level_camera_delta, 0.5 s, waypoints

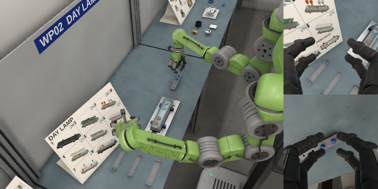R 174 1102 1227, 0 100 -1, 80 1 60, 23, tips 18 -20 147, 18 19 147, -18 19 146, -18 -20 147. L -124 932 680, -20 65 74, 97 0 26, 60, tips 18 38 147, 18 -38 147, -18 -38 146, -18 38 146. Base. Camera 1172, -4 74 68, 100 5 0

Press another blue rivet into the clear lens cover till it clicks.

R505518508501502500501t500500500i500500500m500500500r500499500 L500500500500500500501t500500500i500500500m500500500r500500500 B500500500
